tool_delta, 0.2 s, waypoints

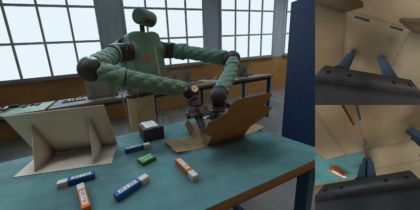R 195 326 776, 17 90 -40, 93 -1 37, 2. L 309 388 883, 0 100 0, 36 0 -93, 70. Base. Camera 1203, -2 22 97, 100 10 0

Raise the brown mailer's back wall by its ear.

R536501507500502499502 L502500510500500498501 B500500501
